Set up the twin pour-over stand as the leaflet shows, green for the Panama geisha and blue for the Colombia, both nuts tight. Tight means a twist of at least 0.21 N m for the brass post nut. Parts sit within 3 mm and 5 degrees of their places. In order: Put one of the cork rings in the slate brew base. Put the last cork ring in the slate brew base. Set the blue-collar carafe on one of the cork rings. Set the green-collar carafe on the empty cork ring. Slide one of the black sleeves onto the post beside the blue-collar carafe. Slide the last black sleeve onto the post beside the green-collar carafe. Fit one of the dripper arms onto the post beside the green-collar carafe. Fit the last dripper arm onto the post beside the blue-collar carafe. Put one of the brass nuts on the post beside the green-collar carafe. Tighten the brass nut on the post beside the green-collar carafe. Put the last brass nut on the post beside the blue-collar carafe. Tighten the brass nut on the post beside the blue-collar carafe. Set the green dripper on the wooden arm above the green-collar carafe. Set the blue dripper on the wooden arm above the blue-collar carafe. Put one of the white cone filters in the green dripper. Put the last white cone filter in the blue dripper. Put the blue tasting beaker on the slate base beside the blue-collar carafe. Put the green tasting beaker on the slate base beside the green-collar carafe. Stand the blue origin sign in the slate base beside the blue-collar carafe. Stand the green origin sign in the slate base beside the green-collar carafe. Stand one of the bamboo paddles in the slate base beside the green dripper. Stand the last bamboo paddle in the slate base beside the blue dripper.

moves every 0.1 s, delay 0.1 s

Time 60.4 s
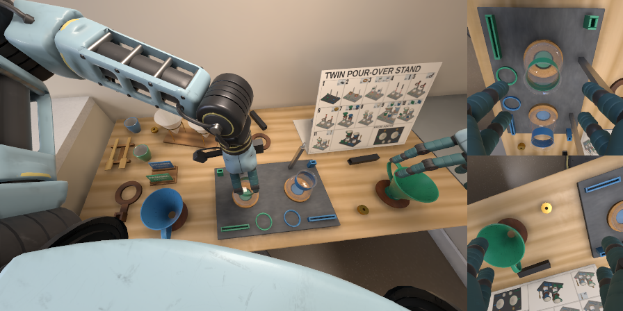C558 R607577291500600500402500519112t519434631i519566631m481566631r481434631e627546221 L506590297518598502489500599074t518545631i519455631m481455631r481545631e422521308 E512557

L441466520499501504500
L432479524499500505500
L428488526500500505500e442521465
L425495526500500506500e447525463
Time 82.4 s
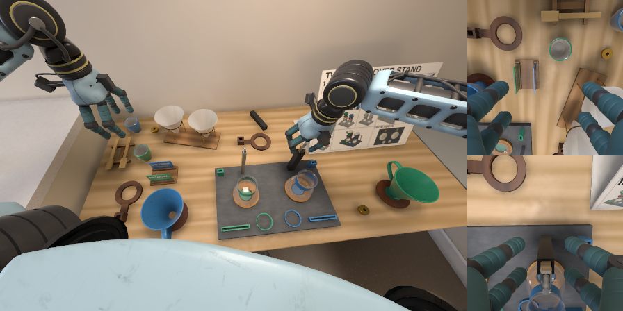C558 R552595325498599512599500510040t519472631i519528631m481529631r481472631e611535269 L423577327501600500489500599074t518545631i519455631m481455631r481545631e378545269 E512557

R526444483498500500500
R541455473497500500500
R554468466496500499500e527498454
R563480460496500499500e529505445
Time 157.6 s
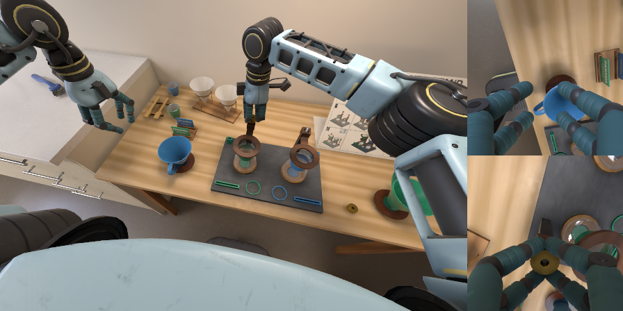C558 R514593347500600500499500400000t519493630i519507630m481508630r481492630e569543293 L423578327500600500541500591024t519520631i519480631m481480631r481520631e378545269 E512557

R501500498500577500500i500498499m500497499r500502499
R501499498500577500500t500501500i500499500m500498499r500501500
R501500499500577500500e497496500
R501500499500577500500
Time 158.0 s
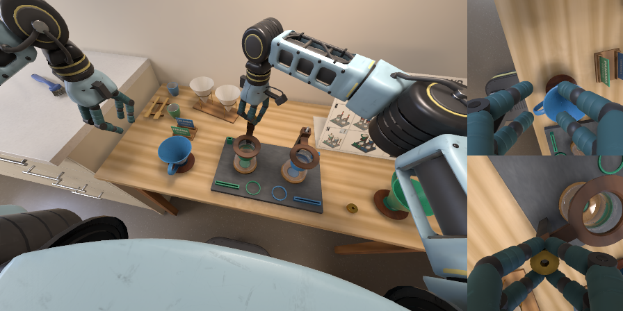C558 R514593347500600500420500440000t519492630i519508630m481508630r481492630e569542293 L423578327500600500541500591024t519520631i519480631m481480631r481520631e378545269 E512557

R501500498500577500500i500499500m500499500r500501500
R501500498500577500500t499500500i501500500r500499500
R501500498500577500500i500501500m501500500e498498500
R501500498500577500500
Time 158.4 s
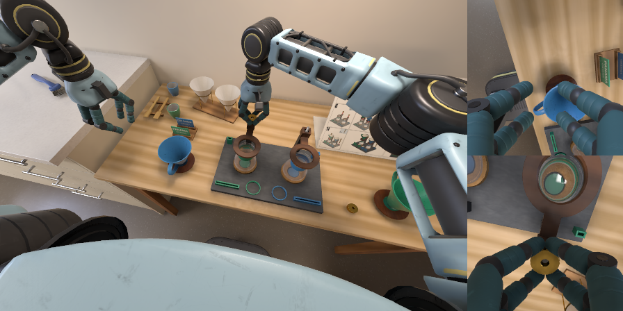C558 R514593347500600500400500508000t519492631i519508630m481508630r481492630e569541293 L423578327500600500541500591024t519520631i519480631m481480631r481520631e378545269 E512557

R501500498500578500500t500499500m500501500r500498500
R501500498501578500500r500498501
R501500498501577500500e499499500
R501500498501577500500t500502499i500497499m500496498r500501499
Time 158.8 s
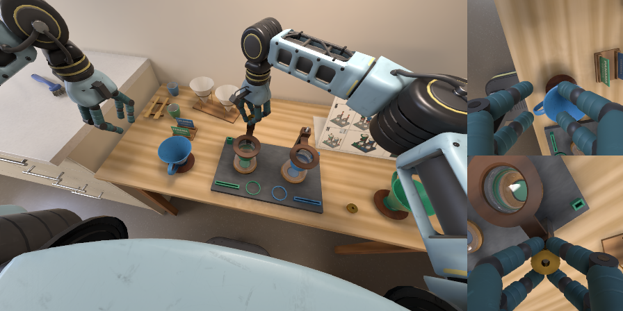C558 R514593347501600500447501585002t519491631i519509630m481510630r481491630e569541293 L423578327500600500541500591024t519520631i519480631m481480631r481520631e378545269 E512557

R501500499500577500500t500504498i500495498m500494497r500504498e498496499
R501500499500577500500m500493497r500505498
R501499499500577500500t500504499i500493498m500492497r500506498
R501499498501577500500t500505498i500492497m500491496r500507497
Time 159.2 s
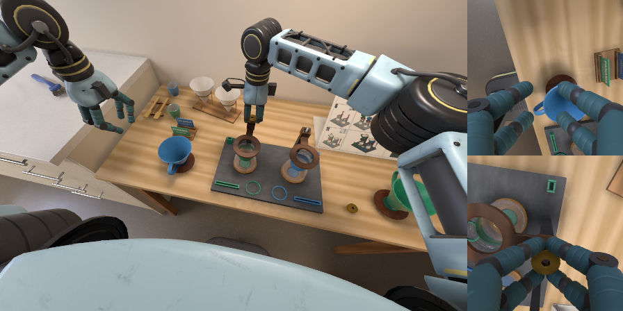C558 R514594347501600499516500599000t519492630i519508630m481509630r481492630e568540293 L423578327500600500541500591024t519520631i519480631m481480631r481520631e378545269 E512557

R501499498501577500500r500507497e499497500
R501499498501577500500i500493497m500493497r500506498
R501499498500577500500t499503499i500495498m500494498r500504499
R501499498500577500500m500496499e498496500
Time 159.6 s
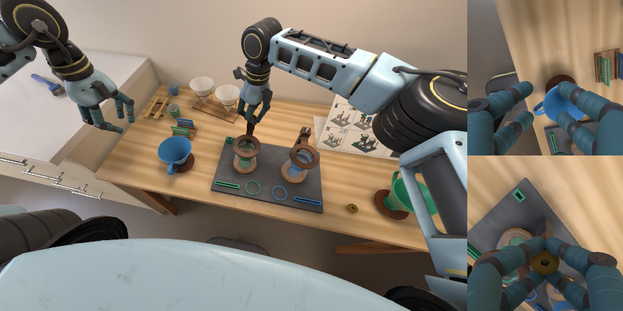C558 R514593347500600500583500555000t519493630i519507630m481507629r481493629e568539293 L423578327500600500541500591024t519520631i519480631m481480631r481520631e378545269 E512557

R501499498500575500500
R501500498500562500500t500502499i500496499m500497499r500503499
R501500498500546500500i500498499m500498499r500501499
R501500498500527500500t500501500i500499500m500499500
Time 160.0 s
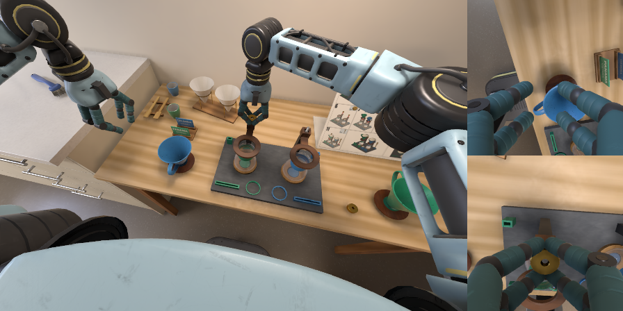C558 R514594347500600499598500479000t519492630i519507630m481508630r481493630e569539293 L423578327500600500541500591024t519520631i519480631m481480631r481520631e378545269 E512557

Rr500499500
Rt499501500
Rr500501500
Rt499500500i500499500m500501500r500500501
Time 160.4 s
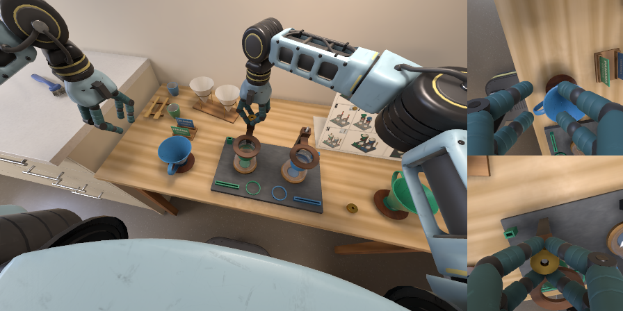C558 R514594347500600499590500457000t519492631i519508630m481508630r481492630e569539293 L423578327500600500541500591024t519520631i519480631m481480631r481520631e378545269 E512557

hold
Ri500501500
R501500498501500500500t500498500i500502500m500502500r500498500
R501500498501498500500t500495500i500506500m500505500r500494500
R501500498501491500500t500492501i500508501m500507501r500492501
R500499498501480500500t500493500i500509501m500507501r500492501
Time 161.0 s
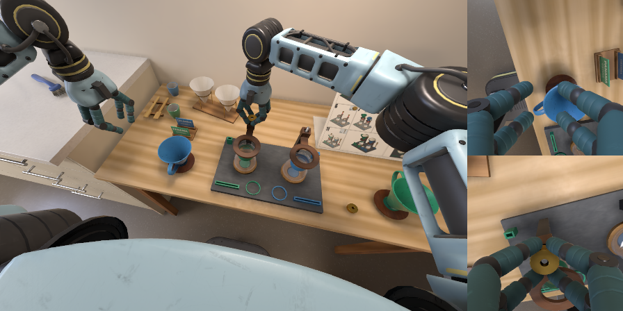C558 R515594347500600500591500458005t519489631i519510630m481511630r481489630e569538293 L423578327500600500541500591024t519520631i519480631m481480631r481520631e378545269 E512557

R500499499500462500500i500507501r500494501e497500500
R500499499500444500500i500503500r500497500
R501499499500432500500m500501500r500499500
R501499499500426500500e499502500
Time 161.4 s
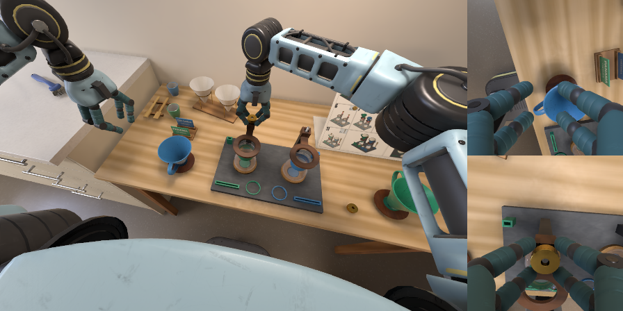C558 R514593347500600500600500507018t519483631i519517631m481516631r481483631e569539293 L423578327500600500541500591024t519520631i519480631m481480631r481520631e378545269 E512557

R501499499500424500500r500501500
R501500499500423500500
R501500498500423501500
R501500499500423501500e500504500
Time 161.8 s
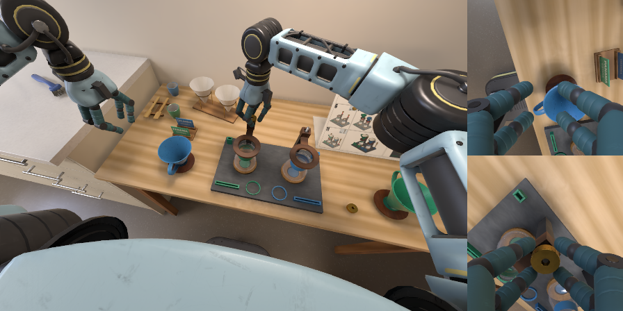C558 R514594347500600500571500571018t519483631i519517631m481517631r481483631e569540293 L423578327500600500541500591024t519520631i519480631m481480631r481520631e378545269 E512557

R501499499500423501500
R501499499500423500500
R501499498500423500500e498500500
R501500498500423500500
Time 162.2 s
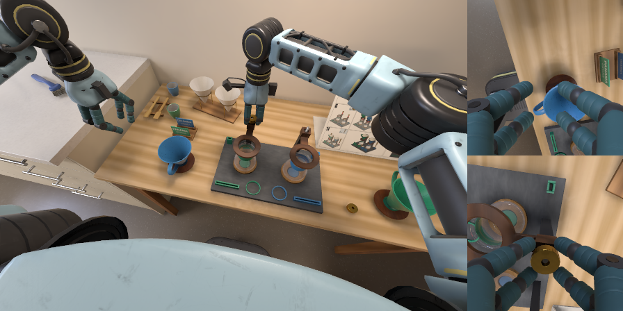C558 R514593347500600500496500600018t519483631i519517631m481517631r481484631e569541293 L423578327500600500541500591024t519520631i519480631m481480631r481520631e378545269 E512557

R501500499500423500500
R501500499500423500500
R501499499500423500500
R500499498500423500500e498501500
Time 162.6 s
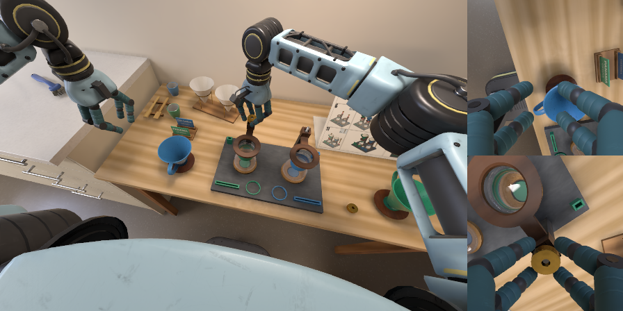C558 R515593347500600500424500565018t519483631i519517631m481517631r481484631e569541293 L423578327500600500541500591024t519520631i519480631m481480631r481520631e378545269 E512557

R501500498500423500500
R501500499500423500500
R501500499500423500500
R501499499500423500500e497501501
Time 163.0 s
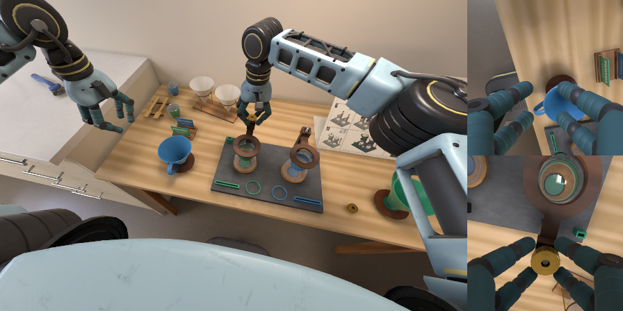C558 R515593347500600500403500478018t519483631i519517631m481517631r481484631e569542293 L423578327500600500541500591024t519520631i519480631m481480631r481520631e378545269 E512557

R501499499500423500500
R501499498500423500500
R500499498500423500500e498499500
R500499498500423500500
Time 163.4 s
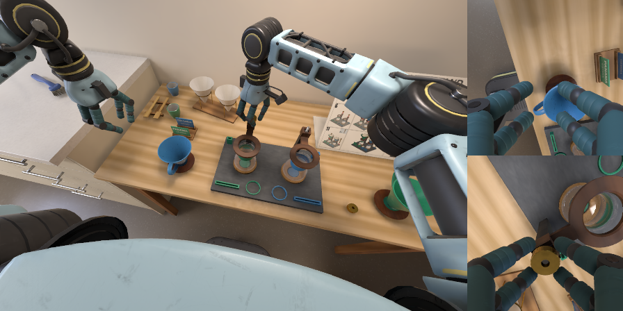C558 R514593347500600500450500413018t519483631i519517631m481517631r481484631e569543293 L423578327500600500541500591024t519520631i519480631m481480631r481520631e378545269 E512557

R501499499500423500500
R501499499500424500500
R501500499500432501500
R501500499500442501500e501500499
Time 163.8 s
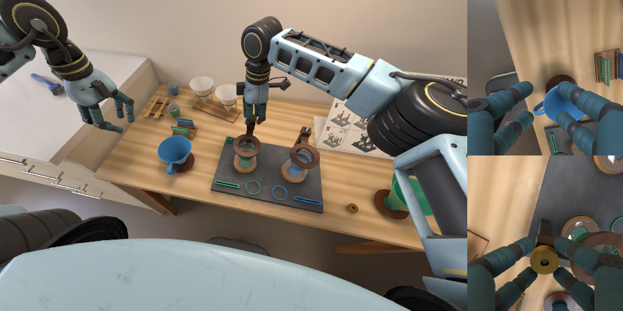C558 R514593347501600500520500402018t519483631i519517631m481517631r481484631e569542293 L423577327500600500541500591024t519520631i519480631m481480631r481520631e378545269 E512557

R501500499500461500500
R501499498501478500500
hold
hold
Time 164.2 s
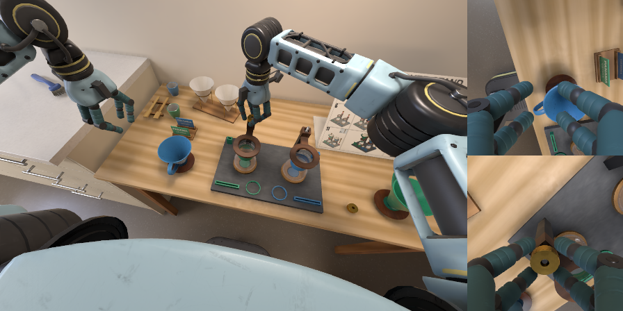C558 R514593347500600500558500419018t519483631i519517631m481517631r481484631e569543293 L423578327500600500541500591024t519520631i519480631m481480631r481520631e378545269 E512557

hold
hold
Rt500504500i500495500m500495500r500505500
hold
Rt500504500i500495500m500495500r500505500
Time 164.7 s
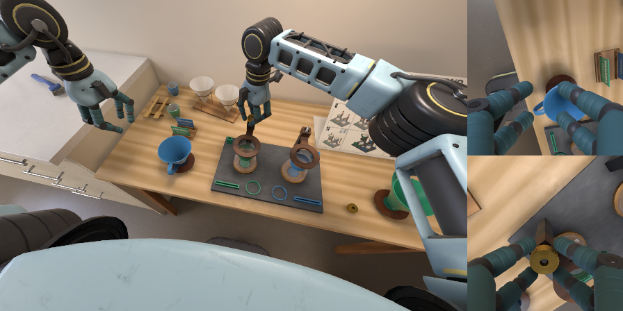C558 R514593347500600500559500420015t519484631i519515631m481515631r481485631e569542293 L423578327500600500541500591024t519520631i519480631m481480631r481520631e378545269 E512557

R501500499t500504500i500495500m500496500r500504500
Rt500501500i500498499m500498499r500503499
Rt500504498i500494497m500494497r500507497
R501500499500502500500t500504498i500493497m500492496r500508496
R501499499500509500500t500506498i500492497m500491496r500509496
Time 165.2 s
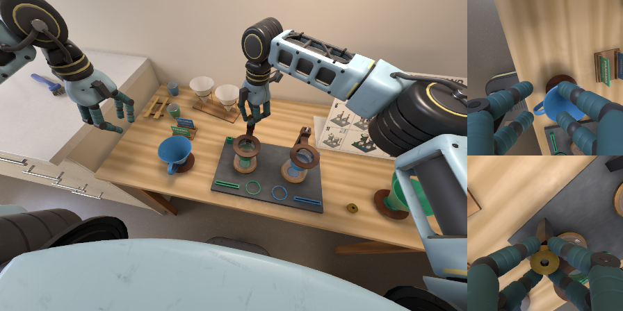C558 R514593347500600500559500419005t519488630i519510630m481510630r481491630e569542293 L423578327500600500541500591024t519520631i519480631m481480631r481520631e378545269 E512557

R501499499500520500500
R501499498500539500500i500493498m500493498r500508497
R501499499500556500500t500504498i500492496m500492497r500509496
R501499499500568500500i500492497m500491497r500510496e499498499
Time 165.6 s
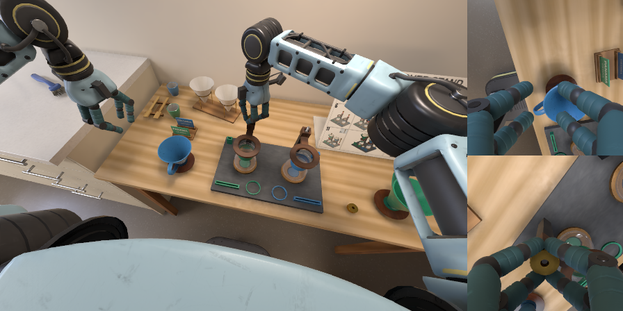C558 R514594347500600500538500407000t519492629i519506629m481507629r481493630e569543293 L423578327500600500541500591024t519520631i519480631m481480631r481520631e378545269 E512557

R501499499500574500500t500505498i500492496m500491496
R501499499500576500500
R501499499500577500500r500509496
R501499498500577500500e498497500
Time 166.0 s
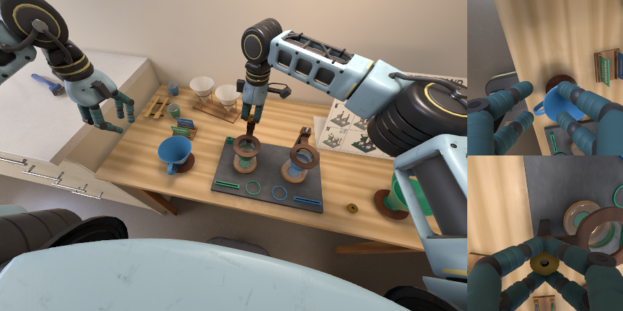C558 R514594347500600500462500408000t519493629i519505629m481506629r481495629e569543293 L423578327500600500541500591024t519520631i519480631m481480631r481520631e378545269 E512557

R501499498500577500500
R501499498500577500500r500508496
R502499498500577500500i500493497m500492497
R502499498500577500500e499499500
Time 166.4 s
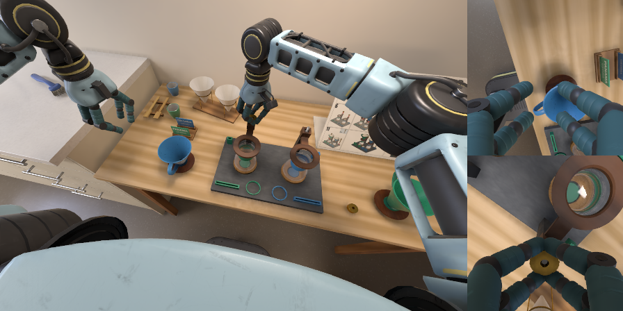C558 R514594347500600500403500475000t519493629i519505629m481506629r481495629e569542293 L423578327500600500541500591024t519520631i519480631m481480631r481520631e378545269 E512557

R502499498500577500500t499503499
R501499498500577500500r500507497
R501499498500577500500i500494497m500493497e498497500
R501499498500577500500t499502499r500506497
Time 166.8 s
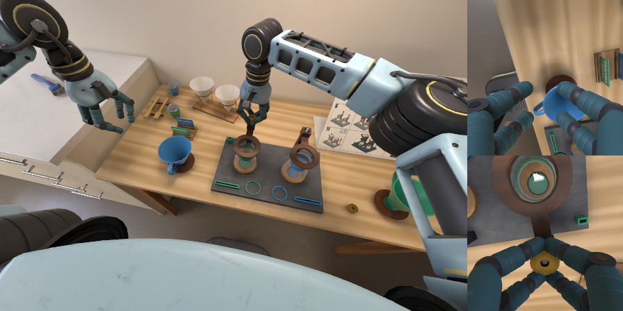C558 R514594347500600500411500545000t519493629i519506629m481506629r481495629e569542293 L423578327500600500541500591024t519520631i519480631m481480631r481520631e378545269 E512557

R501499498500577500500t500502500i500495498m500494498
R501499498500577500500r500505498
R501499498500578500500t500501500m500495498e498497500
R501499498500578500500i500496499m500496499r500504499
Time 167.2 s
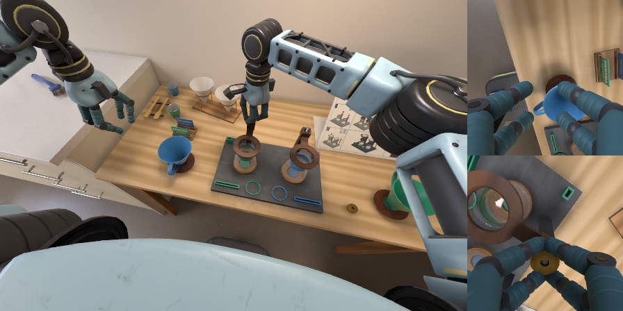C558 R514594347500600499483501598000t519493630i519506629m481506630r481494630e569541293 L423578327500600500541500591024t519520631i519480631m481480631r481520631e378545269 E512557

R501499498501577500500t499500500i500498499m500498499r500502499
R501499498501577500500t499499501i500499500m500499500r500501500e499495500
R501500498501577500500i500500501m500500499r500500499
R501500498500577500500i500501501m500501500r500499500
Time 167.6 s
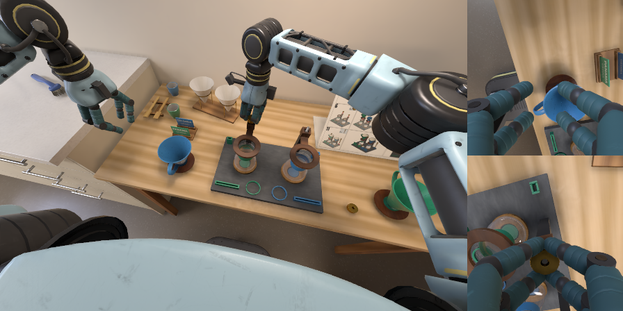C558 R514594348500600500561500579000t519492630i519506630m481507630r481494630e569540293 L423578327500600500541500591024t519520631i519480631m481480631r481520631e378545269 E512557

R501500498500577500500t500499500
R501500498500577500500i500501500r500499500e498497500
R501500498500576500500
R501500498500569500500i500502500r500499500
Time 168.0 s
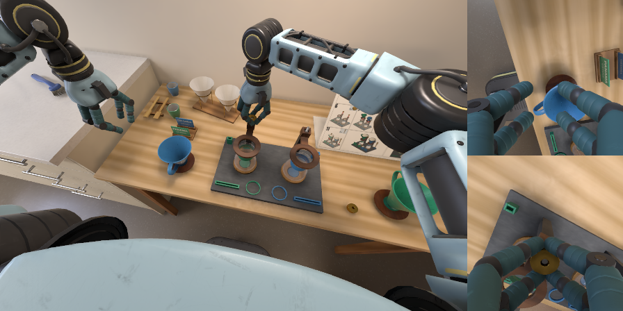C558 R515594347500600500598500519000t519491630i519507630m481507630r481493630e569539293 L423578327500600500541500591024t519520631i519480631m481480631r481520631e378545269 E512557

R500500498500558500500i500501500
R500500498500539500500t499501500i500499500m500499500r500501500
Rt499502499i500498499m500497499r500503499
Ri500497499
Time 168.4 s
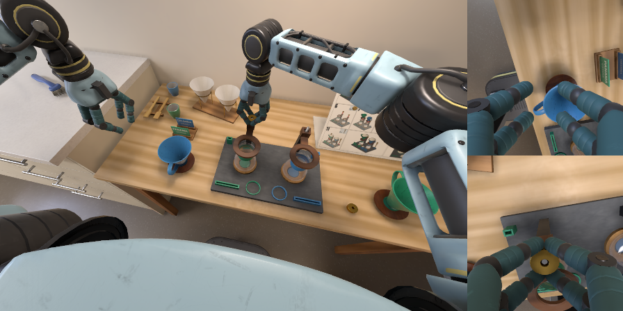C558 R514594347500600500591500459000t519492630i519507630m481507630r481493630e569539293 L423578327500600500541500591024t519520631i519480631m481480631r481520631e378545269 E512557

hold
R501499498t500501500i500498499m500498499
hold
Rm500497499 Lt500495500i500505500m500505500r500494500
Rt500499500i500501500m500500499r500499500 L505501499500500498500
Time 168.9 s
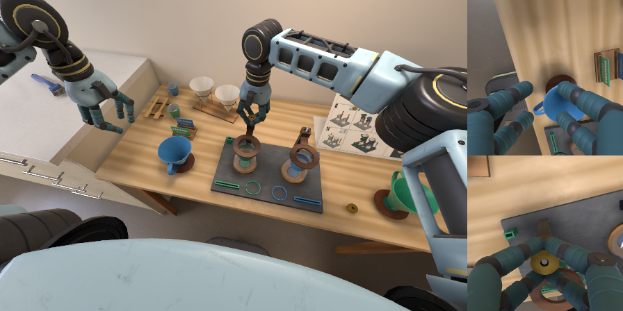C558 R514594347500600500591500458000t519491630i519507630m481507630r481493630e569539293 L423578327500600500541500591023t519519631i519480631m481480631r481520631e378545269 E512557

R501499498501499500500t500495501i500506501m500505501r500494501 L511503500499499496500t500495500m500505500
R501499498501492500500t500492501i500509501m500509501r500491501 L523508501498498492500t500495500i500505500m500505500r500494500
R500499499500481500500i500510501m500509501r500491501 L536514502497497488500t500495500i500505500m500505500r500495500
R500500499500462500500t499494500i500508501r500493500e497499500 L550520504496495483500i500505500m500505500
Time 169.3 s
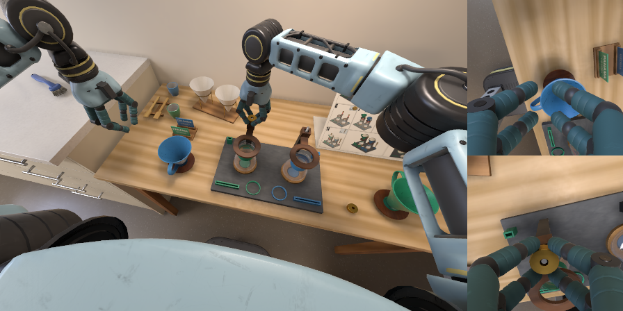C558 R515594347500600501592500461010t519486631i519512631m481512631r481487631e569539293 L427579328505600499540499592012t519514631i519486631m481486631r481513631e378545270 E512557

R501500499500444500500t500498500i500504500r500497500 L560525506495494479500t500497499i500504499m500505499r500495499
R501500499500432500500i500501500m500501500 L567528507494493476500t500494497i500509496m500509496r500490496
R501499499500426500500t500501500 L571529506493493474500t500499500i500501500m500501500r500499500
R501499499500424500500 L572530506492493474500r500502501e512501524
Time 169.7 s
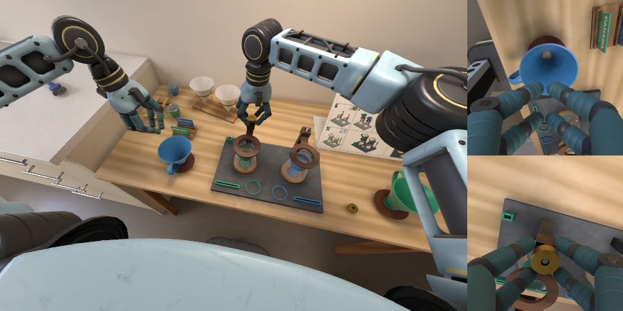C558 R514594347500600500599500517019t519483631i519517631m481517631r481483631e569539293 L445587330525597494534497594000t519508630i519492629m481492630r481507630e380544276 E512557

R501499499500423500500 L572530506492492474500e515502527
R501500499500423501500 L572530507492492474500e517504529
R501500498500423501500 L571530506492493475500r500501500e519508530
R501499498500423501500 L567528505492494476500e521510529
